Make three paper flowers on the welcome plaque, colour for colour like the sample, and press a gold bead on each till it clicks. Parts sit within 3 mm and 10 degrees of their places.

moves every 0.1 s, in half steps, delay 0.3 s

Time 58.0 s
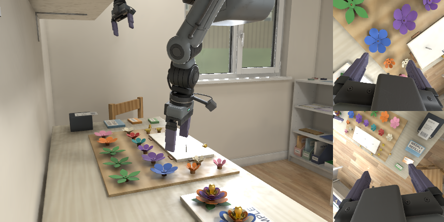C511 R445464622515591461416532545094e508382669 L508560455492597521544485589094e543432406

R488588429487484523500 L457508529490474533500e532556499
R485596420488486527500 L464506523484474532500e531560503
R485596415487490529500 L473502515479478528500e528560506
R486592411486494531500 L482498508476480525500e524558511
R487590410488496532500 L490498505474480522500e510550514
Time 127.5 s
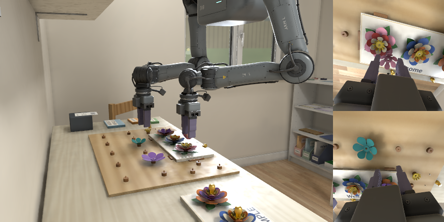C511 R473569544500600499445501584038e541509601 L520570509500600500462500592040e603504471

R452498548 L454500589
R472498528500502500500 L454500589502502501500
R491500512 L452502587502504501500
L462502573
L470500557
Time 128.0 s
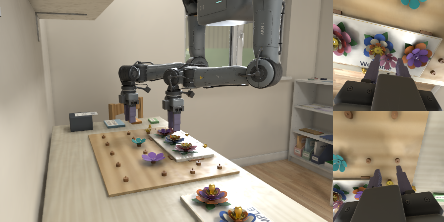C511 R457568562500600500448500586038e537509597 L506571534500600499463501593040e580509480

L481500533
hold
hold
hold
hold
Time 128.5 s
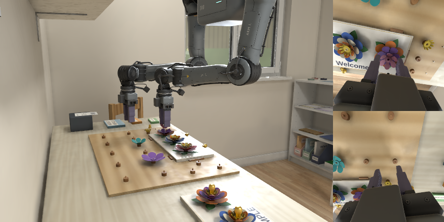C511 R456568562500600500449500586038e536509596 L498571550500600500464500593040e567508493

L502504501498502506500
L504510501496502509500
R500500500 L502516501497500507500
L500518500
L500512500
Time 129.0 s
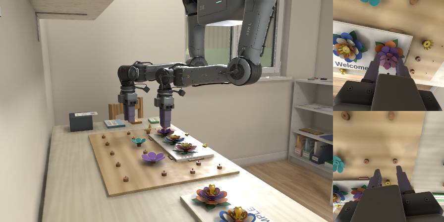C511 R457568562500600500449500586038e536509596 L498571550497600499465500594040e567508492

L498504499
L498504499502500494500
L500504500504500491500
L500502500503500493500
L500500500
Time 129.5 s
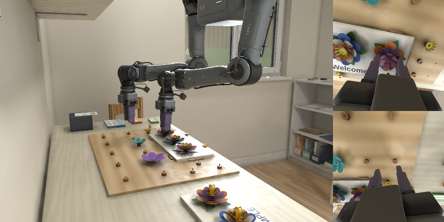C511 R457568562500600500449500586038e536509596 L498575550495600498465500594040e567508491

hold
hold
hold
L500504500
L500506500500500500509
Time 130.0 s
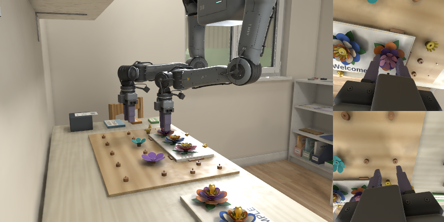C511 R456568562500600500449500586038e536509596 L498575550500600500465500594040e568508494

L500504500
hold
hold
hold
hold
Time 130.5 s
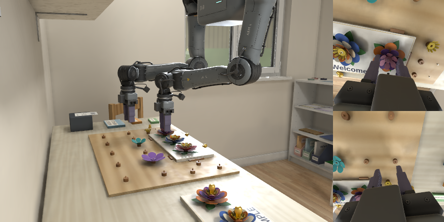C511 R456568562500600500449500586038e536509596 L498576550500600500465500594040e568508494

R504500501 L501498498
R519502507500496500500 L506482496
R540506513500492500500 L517468489500502500486
R561512519500488500500 L538476474500508500500
R573514523500486500500 L559492458500512500500
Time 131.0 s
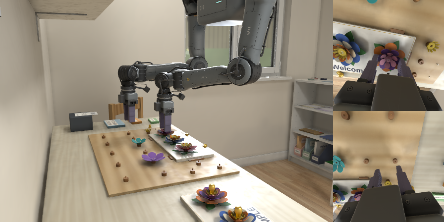C511 R457568563500600500448500586038e537509597 L498575549500600500465500594049e568508494

R569514522500488500500 L576500445500516500500
R556516517500490500500 L583502439500518500500
R534524513500494500500 L583504437498518499500
R517528506 L583504439498516499500
R506518502 L577502443501516498500
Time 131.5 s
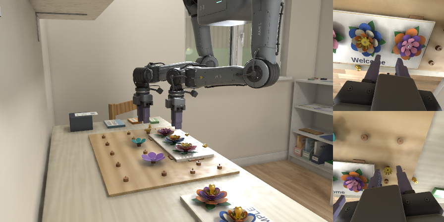C511 R474571568500600500439500580038e550507604 L513571539499600500475499597035e579509482

R503506499 L568504451501514498500
R500502500 L547516466500508500500
L524526481500504500500
L509518493
L503506499
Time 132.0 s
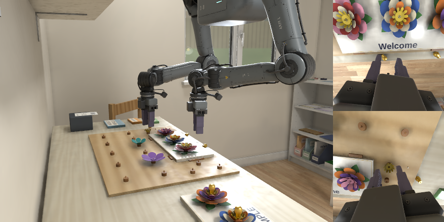C511 R477576569500600500438500578038e552506612 L533572524500600500489500599035e598504465

hold
hold
hold
R500510500500498500500
R500520500
R497522501500498500500
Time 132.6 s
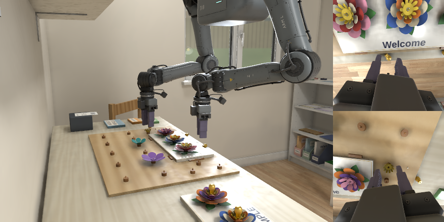C511 R477576569500600500438500578038e552506612 L535575522500600500490500600035e602503463

R500520500
hold
R500502500
hold
hold
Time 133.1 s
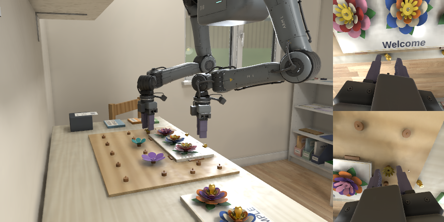C511 R477580569500600500437500578038e549506615 L535575522500600500490500599035e602503463

hold
R500500500500500500490
hold
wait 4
R500492500
R500474500
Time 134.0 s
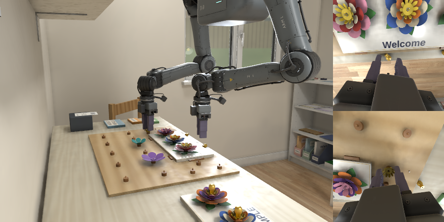C511 R477581569500600500437500578029e549506615 L535575522500600500490500599035e602503463

R504458495
R510450491
R524460477
R541482458
R557498445
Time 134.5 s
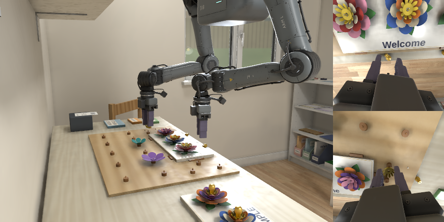C511 R478574569500600500437500578028e552506611 L535575522500600500490500599035e602503463

R568504438500502500500
R566504439
R553504451
R532504467
R514502486
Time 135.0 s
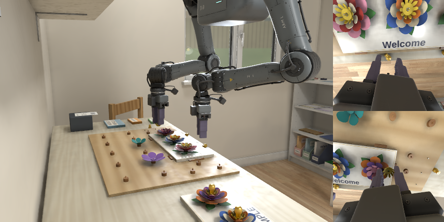C511 R492571555500600500438500578028e554505615 L535575522500600500490500599035e602503463

R503500497
hold
hold
hold
R500506500499498504500
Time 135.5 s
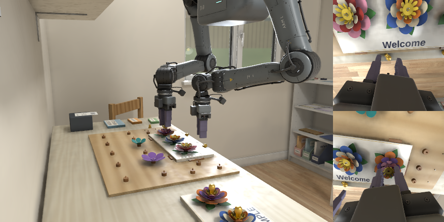C511 R498571550500600500438500578028e551505619 L535575522500600500490500599035e602503463

R500512500495498507500
R499514504
R501516503
R501512498
hold
R499502497501500496500
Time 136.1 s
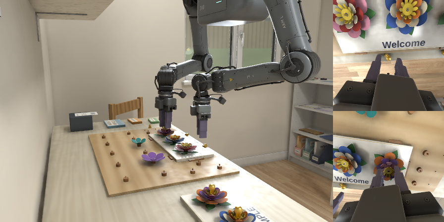C511 R498573550497600498437500578028e547504624 L535575522500600501490499599035e602503463

R501502498504500495500
R500502500503500497500
R499500502
hold
hold
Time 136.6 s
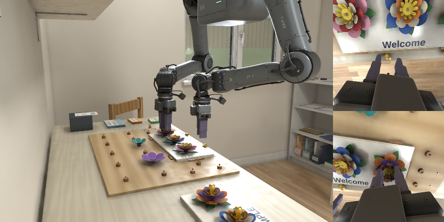C511 R498575549499600499437500578028e547505622 L535575522500600500490500599035e602503463

R500500500500500500509
hold
hold
hold
R498496499
R490482503
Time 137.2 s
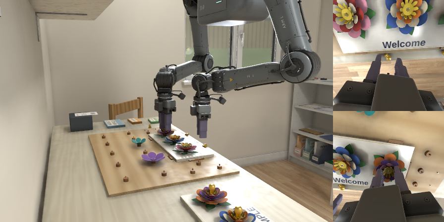C511 R498575550499600500437500578031e548505621 L535575522500600500490500599035e602503463

R478470507
R451476516501504498500
R422488524501510498500
R406494529500512500500
R401494531502510501500
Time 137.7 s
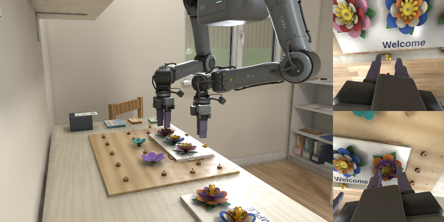C511 R495571550499600499437500578037e551505618 L535575522500600500490500599035e602503463

R398494532502510501500
R399492530499510502500
R415494526500510500500
R437496519502506501500
R467498509
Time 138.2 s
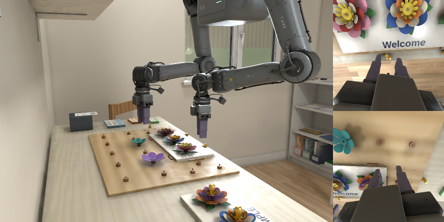C511 R471569558500600500445500583037e546508602 L535575522500600500490500599035e602503463

hold
R502500501500502500500
hold
hold
hold
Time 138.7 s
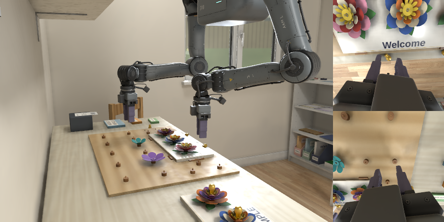C511 R456568562500600500449500586037e537509597 L535575522500600500490500599035e602503463

L505500504500476500486
L511502506500450500500
L516502508500432500500
L517502511500422500500
L515504510500424500500
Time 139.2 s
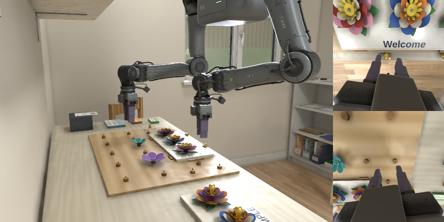C511 R456568562500600500449500586037e537509597 L536575523500600500477500597035e601503463

L512508509500434500500
L509526505498458499500
L505544504498482499500
L501548503
L502540501500500500478
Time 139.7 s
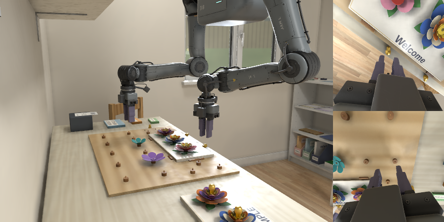C511 R457568562500600500449500586037e537509597 L540577525500600500422500563021e601503465

L503522499
L501508498
hold
hold
hold
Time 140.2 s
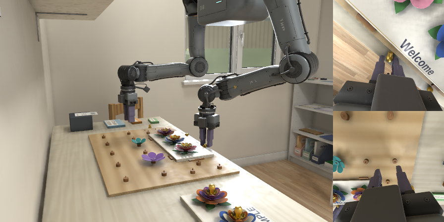C511 R457568562500600500449500586037e537509597 L541587525500600500420500559015e605504473

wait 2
L497476501
L498456499
L501460485500506500500
L505476470500514500500
L508488445500522500500
L511496425500532500500
